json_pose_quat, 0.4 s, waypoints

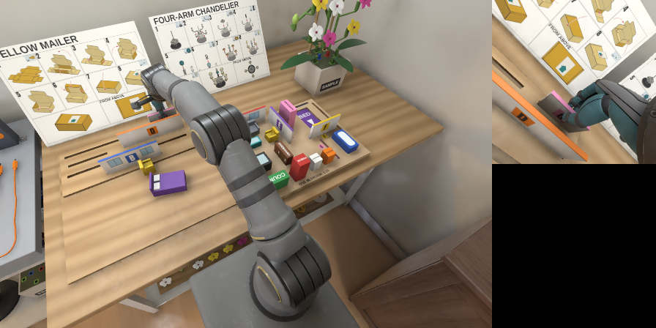R 692 80 69, 0 0 -100, 100 0 0, 5, tips 13 28 105, 18 46 106, 3 47 106. Base. Camera 5 124 613, 53 -29 -80, -48 -88 0
{"arm": {"position": [0.692, 0.080, 0.069], "rotation": [0.000, -0.708, -0.706, 0.001], "gripper": 0.005, "thumb": [0.013, 0.028, 0.105], "index": [0.018, 0.046, 0.106], "middle": [0.003, 0.047, 0.106]}, "base": [0.000, 0.000, 0.000]}

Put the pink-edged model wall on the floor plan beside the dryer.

{"arm": {"position": [0.692, 0.080, 0.084], "gripper": 0.000, "thumb": [0.013, 0.035, 0.103], "index": [0.017, 0.044, 0.105], "middle": [0.003, 0.044, 0.105]}}
